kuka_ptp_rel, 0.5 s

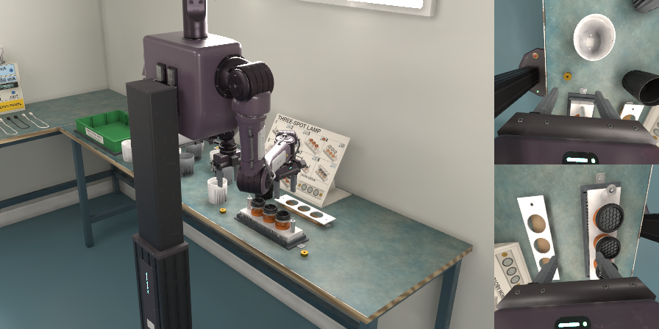R joints 2 -1 -28 90 -13 -91 -50, 412 -25 131, 1 0 -100, -100 -1 -1, 73. L joints -20 -4 7 111 -65 -91 -32, 310 185 131, 0 0 -100, 100 1 0, 71. Torso joints 945. Base. Camera -853 -1308 1018, 59 70 -40, 77 -64 0

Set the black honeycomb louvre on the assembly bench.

R: PTP_REL {A1 -8.61, A2 6.07, A3 -5.61, A4 8.62, A5 0.98, A6 1.87, A7 4.94}
L: PTP_REL {A1 0.20, A2 -0.04, A3 0.04, A4 -0.22, A5 0.03, A6 -0.07, A7 -0.08}
